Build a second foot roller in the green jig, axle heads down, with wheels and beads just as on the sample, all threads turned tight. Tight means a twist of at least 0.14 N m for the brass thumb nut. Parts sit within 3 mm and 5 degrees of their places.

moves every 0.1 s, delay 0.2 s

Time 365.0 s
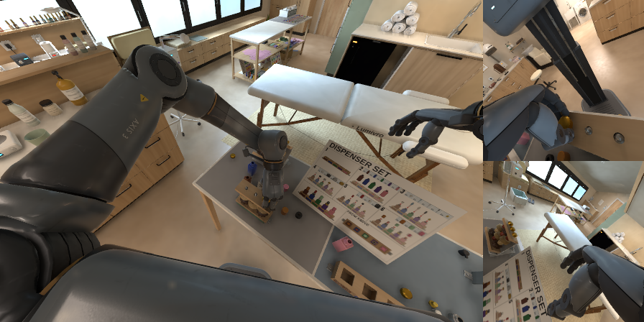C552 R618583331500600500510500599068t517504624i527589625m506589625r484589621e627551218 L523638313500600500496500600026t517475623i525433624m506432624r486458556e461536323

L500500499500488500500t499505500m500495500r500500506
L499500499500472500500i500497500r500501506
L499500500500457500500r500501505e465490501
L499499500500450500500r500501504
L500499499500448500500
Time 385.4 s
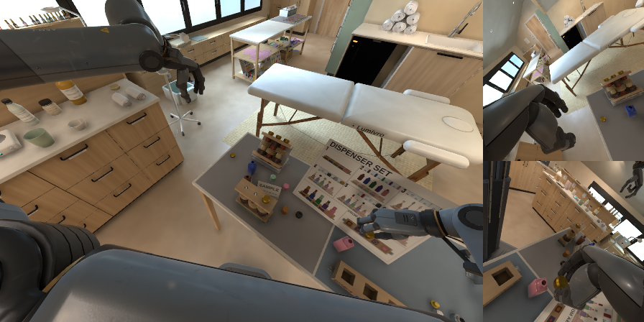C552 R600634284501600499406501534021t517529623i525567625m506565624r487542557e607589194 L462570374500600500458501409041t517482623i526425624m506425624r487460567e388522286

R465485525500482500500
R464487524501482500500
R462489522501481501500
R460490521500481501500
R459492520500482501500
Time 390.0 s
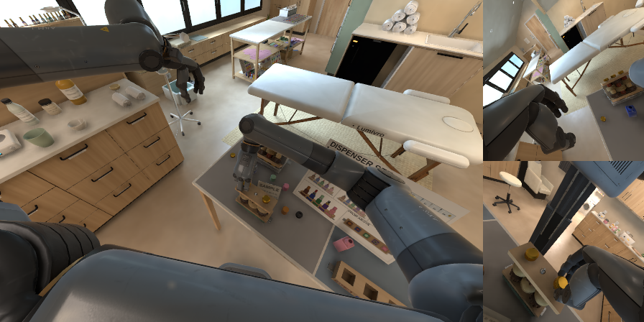C552 R506635328500600500459500409021t516528623i525566624m506565624r486543556e576583292 L462569374500600500458501409041t517482623i526425624m506425624r487460567e388521286

R500504500
hold
R500501500
hold
Rt502511497m500495498
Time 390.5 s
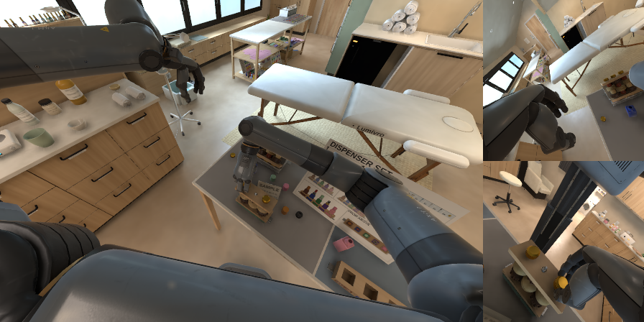C552 R506637328500600500459500409021t517528623i525566624m506565624r486543556e575584292 L462569374500600500458501409041t517482623i526425624m506425624r487460567e388521286

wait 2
R501500500500522500500
R501500499500544500500
R502500499500552500500
R502500499500553501500
R501500499501553501500
R500501499501553500500
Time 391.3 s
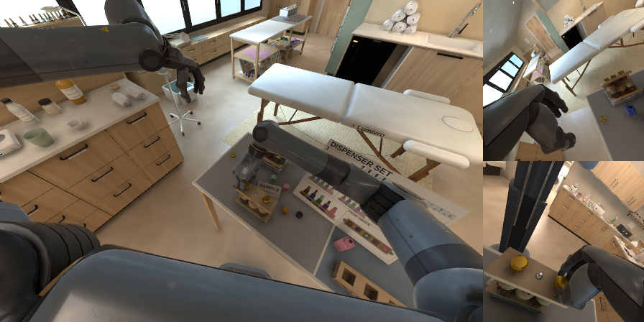C552 R506637328501600500409501459021t517528623i525566624m506565624r486543556e589590280 L462569374500600500458501409041t517482623i526425624m506425624r487460567e388521286

R499501499500553500500
R499500499500549501500t502508499i500495499m500496499
R500500499501532501500t501503500i500498500m500499500
R500500499501512501500t500499500i500501500m500501500
R500501500500503500500i500501500m500501500
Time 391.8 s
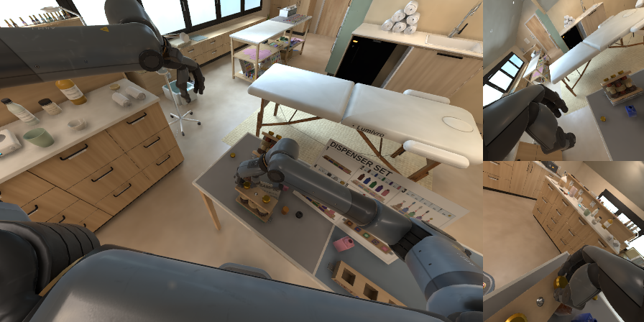C552 R507637328501600499410501543022t517528624i525566625m506565624r486543556e597599263 L462569374501600500458501409041t517482623i526425624m506425624r487460567e388521286

Rt500498500i500502500m500502500
R500501500500501500500t500498500i500502500m500502500
R500500500t500494500i501506500m500506500r500499502
R500499500500501500500t500493500i501507500m500507500r500499505
Ri500505500m500506500r500499505
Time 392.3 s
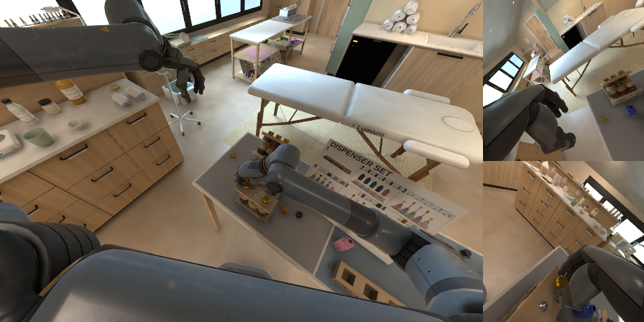C552 R506638327500600499411501546027t517525624i526569625m506568625r486543556e597600262 L462570374500600500458500409041t517482623i526425624m506425624r487460567e388521286

Rr500499505
Rr500499505
Rr500499505
R500500499r500499504
hold
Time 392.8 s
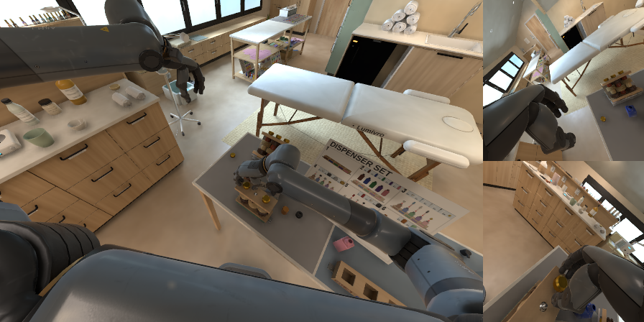C552 R506637327501600499411501547039t516519624i526575625m506575625r487541565e597600262 L462569374500600500458501409041t517482623i526425624m506425624r487460567e388521286

hold
R500500500500495500500
R500500500500487500500
R500500500500472500500
R499500500500458500500e496479530 L500500500
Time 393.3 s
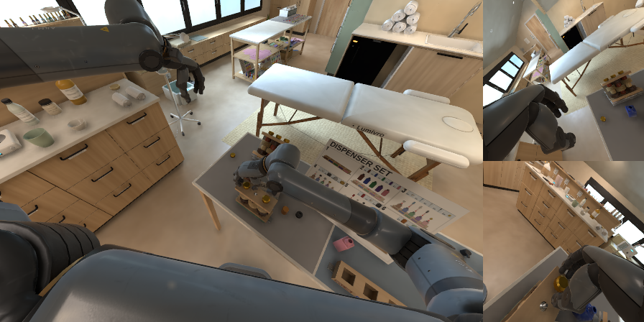C552 R506637327501600499408501538039t516519624i526575625m506575625r487540567e597599264 L462569374500600500458501409041t517482623i526425624m506425624r487460567e388521286

R499499501500451500500
R499498500500449501500
R499499500499448500500
R499499500499449500500
R500498500500449500500
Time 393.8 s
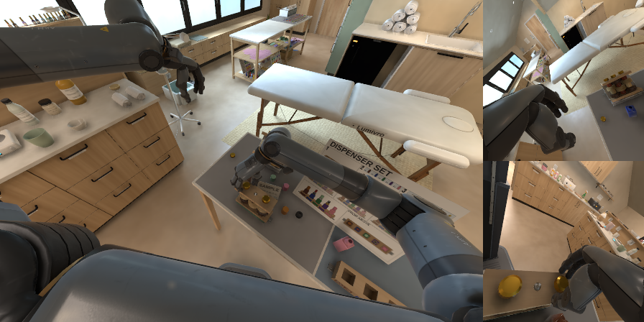C552 R506637327501600500412501452039t517519624i526575625m506575625r487540567e590588282 L462569374500600500458501409041t517482623i526425624m506425624r487460567e388521286

R500499499500453500500
R500499500499471499500
R500500500499489499500
hold
hold
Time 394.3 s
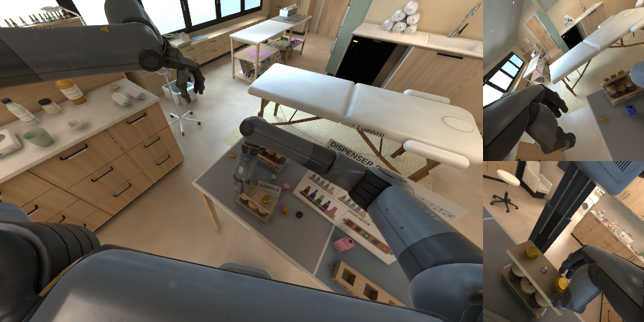C552 R506637327500600499459499409039t517519624i526575625m506575625r487540567e576582292 L462569374500600500458501409041t517482623i526425624m506425624r487460567e389521286

hold
hold
hold
Rt500506500i499494500m500494500
R501500500501501500500t500512500i499489500m500489500
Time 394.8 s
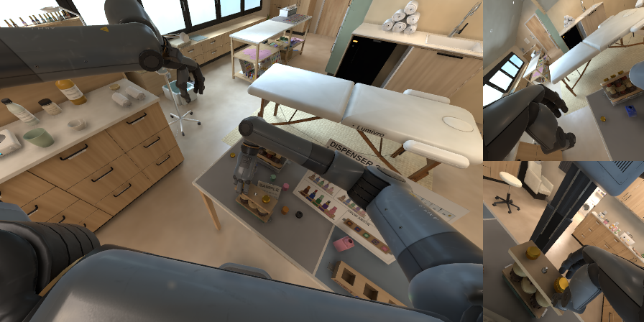C552 R506637327500600499460499409039t517519624i526575625m506575625r487540567e576582292 L462569374500600500458501409041t517482623i526425624m506425624r487460567e388521286

R501500500501502500500t500512500i499488500m500488500
R501500500500502500500t500503499i500498499m500498499
Rt501506498i500499499m500499498r500500498
R500500500500501500500t502511497i500497499m500497498r500500497
R500500500500502500500t502512497i500495499m500495498
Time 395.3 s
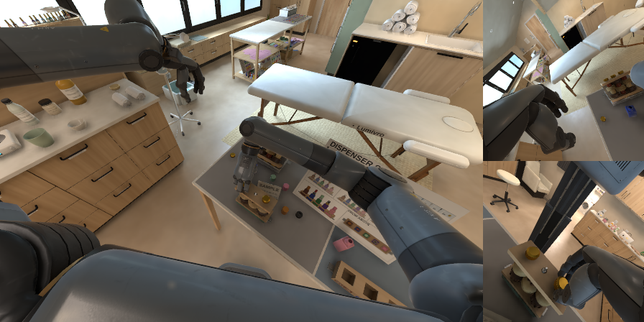C552 R506637327500600500457500410023t516527623i525567624m506567624r487540566e577582292 L462569374500600500458501409041t517482623i526425624m506425624r487460567e388521286

R500499499500505500500t501511497i500494498m500494498r500500497
R500499499500523500500t501511497i499493498m500493498r500500497
R500499499500542500500
R501499499500550501500t502510498i500495499m500495499r500500497
R501499499500551501500t502512497i500494499m500494498
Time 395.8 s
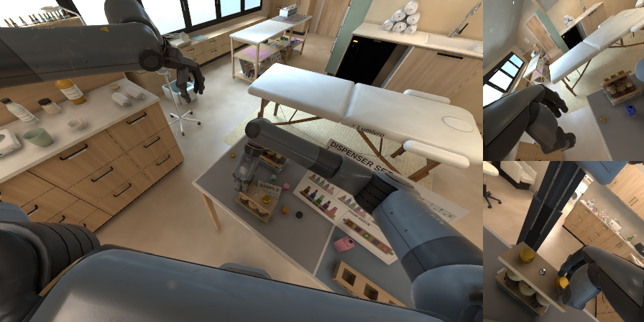C552 R506637327501600500423501437021t516528623i525566624m506566624r487540561e584586287 L462569374501600500458501409041t517482623i526425624m506425624r487460567e389521286

R500499499500552500500r500500497
R499500499500552500500r500501497
R498500500501552501500
R499500500501552501500e505526464
R499500499501552500500r500501499
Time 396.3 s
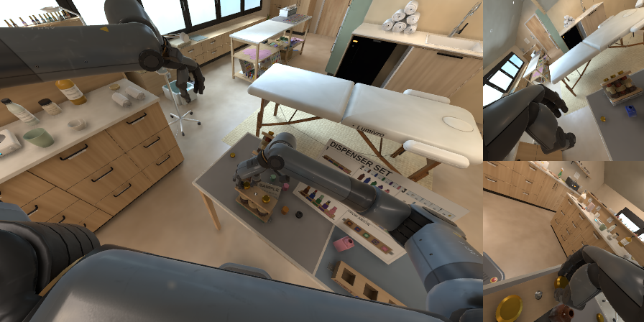C552 R506637327501600499402501520021t516528623i525566624m506566624r487541557e598594269 L462569374501600500458501409041t517482623i526425624m506425624r487460567e388521286

R499499500501552500500
R498499500501552500500
R498500501501552499500
R499500501501552499500
R499499500501552499500
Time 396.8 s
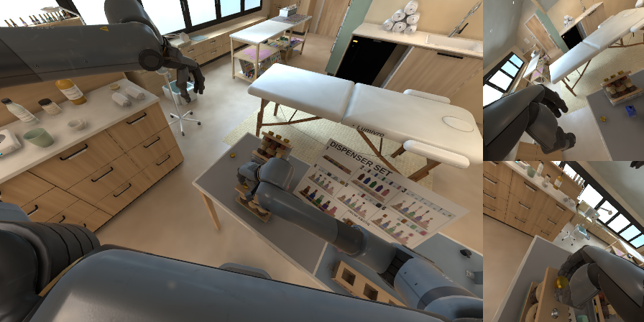C552 R506638327500600499472501596021t516528623i525566624m506566624r487542556e586611254 L462569374500600500458500409041t517482623i526425624m506425624r487460567e388521286

R500499501500552499500
R500500501500549499500t502509498i500496499m500496499r500501500
R499499500501531499500t501503500i500498500m500499500r500501500
R499499499501512498500t500499500i500501500m500501500r500499500
R501500499500503499500t500499500i500501500r500499500
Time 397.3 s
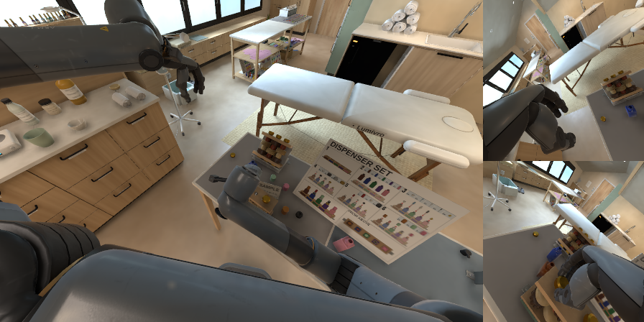C552 R506638327500600500547500588022t516527623i525566625m506567625r486543556e562619252 L462569374501600500458501409041t517482623i526425624m506425624r487460567e389521286

R501500500t500499500i500502500m500502500
R500500500500501500500t500498500i500503500m500503500
R500500500500502499500t500494500i501506500m500506500r500500502
Rt501492500i501507500m500506500r500499505
Rt501493500r500498506
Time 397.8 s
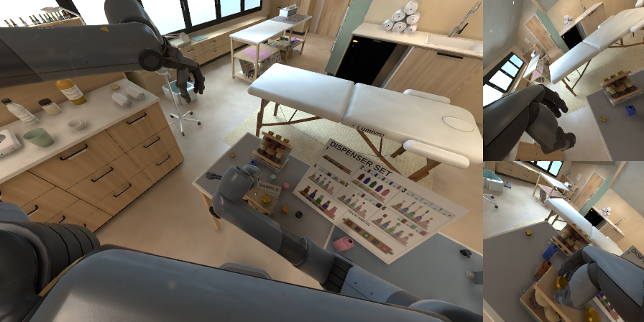C552 R506637327500600500549500587030t516524624i526570625m506570625r487542557e560619252 L462569374500600500458501409041t517482623i526425624m506425624r487460567e388521286

Rt501497500r500498506
Rm500501500r500500505
Rr500500504
hold
hold
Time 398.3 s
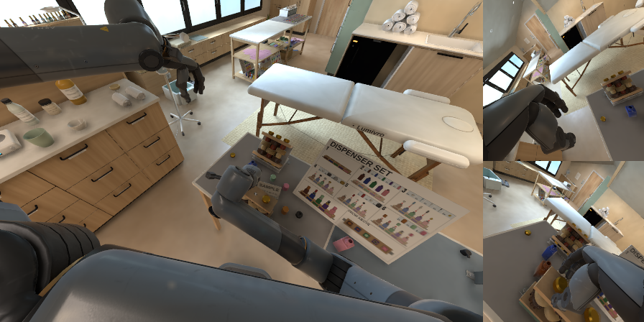C552 R506638327501600500549500587040t517518624i526575625m506575625r487540565e560619252 L462569374500600500458501409041t517482623i526425624m506425624r487460567e388521286

R500500500500495500500
R500499500500487500500
R500499500500472500500e532495501
R500500500499457500500
R501500499499450500500
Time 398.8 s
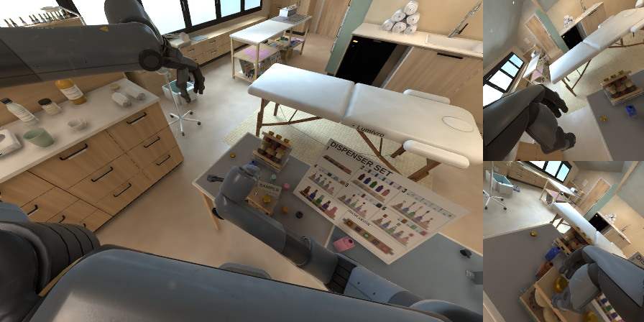C552 R506637327501600500529500596040t517518624i526575625m506575625r487540566e567618252 L462569374501600500458501409041t517482623i526425624m506425624r487460567e389521286

R501500499500448501500e551480504
R500499499500448501500
R500499500500447501500
R500499500499448501500
R501499500499449501500
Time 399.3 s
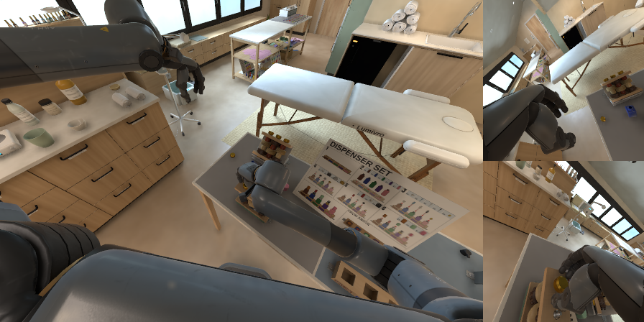C552 R506638327502600500437501577040t517518624i526575625m506575625r487540566e592607257 L462569374500600500458501409041t517482623i526425624m506425624r487460567e388521286

R501499501499449501500
R501499501499448501500e500471535
R500499501499448501500
R499498500499448501500
R500498500499448500500
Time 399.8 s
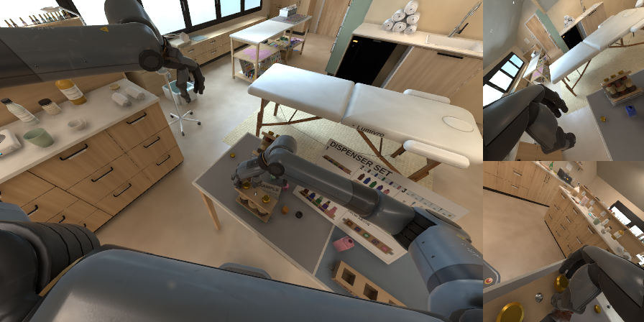C552 R506637327501600500400501491040t517518624i526575625m506575625r487540566e596590275 L462569374500600500458501409041t517482623i526425624m506425624r487460567e388521286

R500499500499447500500
R499500500499448500500
R499500500499452500500
R500499500499469500500
hold
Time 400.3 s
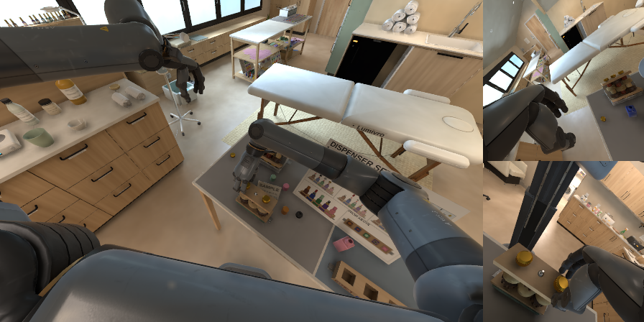C552 R506637327499600500456500410040t517518624i526575625m506575625r487540566e579582291 L462569374500600500458501409041t517482623i526425624m506425624r487460567e389521286

hold
hold
hold
hold
hold
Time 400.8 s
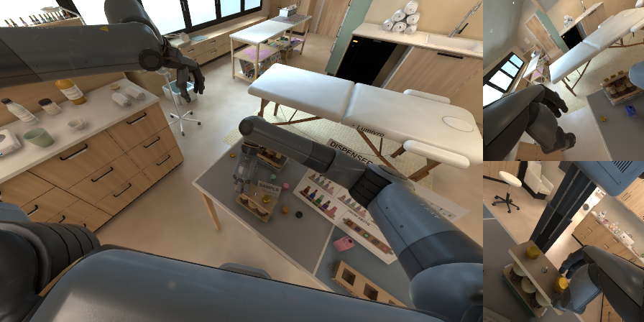C552 R506637328500600500459499409040t517518624i526575625m506575625r487540566e576581293 L462569374500600500458501409041t517482623i526425624m506425624r487460567e388521286

R500500499t500506500i499494500m500494500
R501501499500501500500t500511500i499489500m500489500
R501501499t500512500i499488500m500488500
R501500499500501500500t500502500i500499500m500499500
R500499500500502499500t500504499i500499499m500499499r500500499
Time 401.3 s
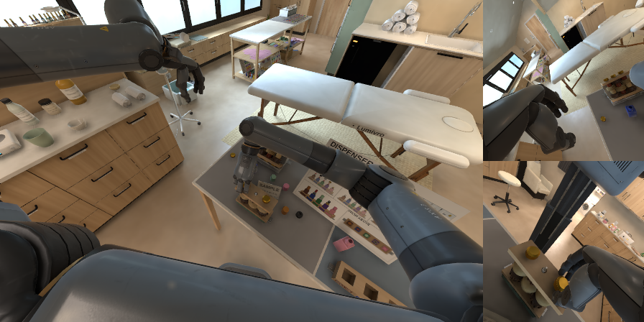C552 R506637327500600500458499409023t517526624i525565625m506566625r487540566e577581293 L462569374500600500458501409041t517482623i526425624m506425624r487460567e388521286

Rt501508498i500497499m500497498r500500497
R500500500500501500500t501510497i500494498m500494497
R500500499500505501500m500494498r500500497
R500499499501523500500t501511497i499494498m500493498r500500497
R500499499501542500500r500500497
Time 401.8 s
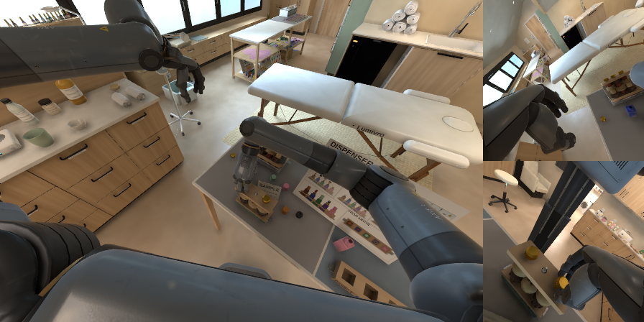C552 R506637327500600499454500411022t517527623i525565624m506566624r487540563e578582292 L462569374501600500458501409041t517482623i526425624m506425624r487460567e389521286

R501499499500550501500t501510498i500495499m500495498r500500497
R501500499500552501500t502511497m500495498r500500497
R500500500500552500500t502512497i500494499m500494498
R499500500500552500500r500501498
R498500499501552501500
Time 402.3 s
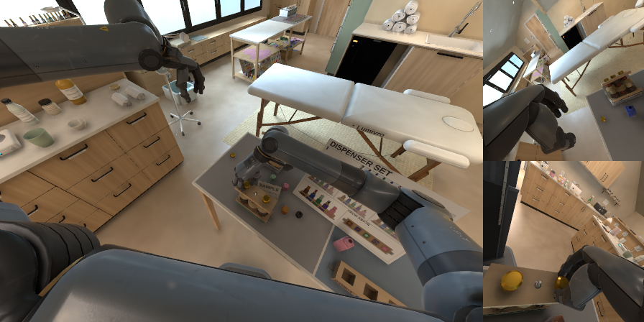C552 R506637327501600499402501481021t516528623i525565624m506565624r487540559e595589277 L462569374500600500458501409041t517482623i526425624m506425624r487460567e388521286

R498500499501552501500r500501499
R499500499501552500500e493532467
R499500500501551500500r500501499
R499500501501552500500
R499500501501552500500
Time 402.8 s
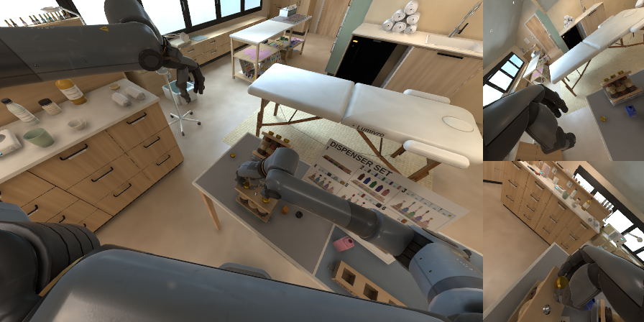C552 R506638327500600499430501571021t516528623i525565624m506565624r487541557e595603260 L462569374500600500458501409041t517482623i526425624m506425624r487460567e388521286

R499499500501553499500
R499500500501553499500
R499500501501552499500
R500499500500548499500t502509498i500496499m500495498r500501500e449510504
R500499499500531499500t501503500i500499500m500498500
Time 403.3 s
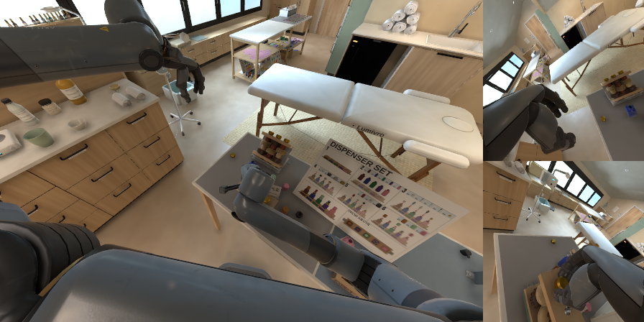C552 R506638327499600500530501595021t516528623i525565624m506565624r487542557e571617253 L462569374500600500458501409041t517482623i526425624m506425624r487460567e388521286

R500499500500512498500t500499500i500501500m500501500r500499500
R500500500500503499500t500499500i500501500r500499500
R501500500500502500500t500499500i500502500m500502500
Rt500498500i500503500m500503500
Rt500495500i501507500m500507500r500500502
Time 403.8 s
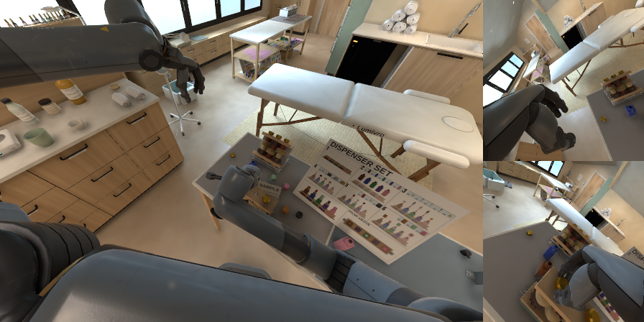C552 R506638327500600500549500587025t516525623i525567625m506567625r487542557e562618254 L462569374500600500458501409041t517482623i526425624m506425624r487460567e388521286

R499500500500496499500t500492500i501507500m500507500r500499505
R499500499500488499500r500499505
R500500499500472500500t500497500i500503500r500499506
R501500499500456501500r500500505e547489499
R502499499500450501500r500500504
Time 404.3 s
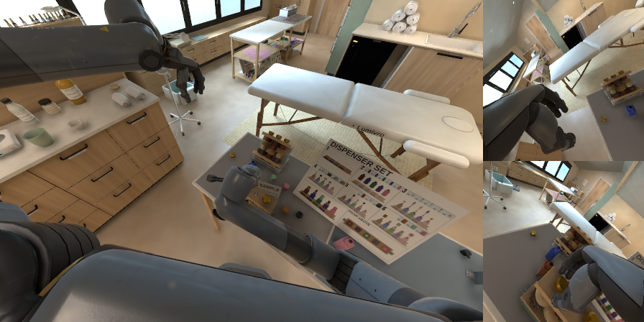C552 R506638327501600500520500598040t516518623i526575625m506575625r487540563e569618254 L462569374501600500458501409041t517482623i526425624m506425624r487460567e389521286

R502499499500448500500
R500499500500448500500
R500499500499448501500
R500500500499448501500
R501499501500448501500
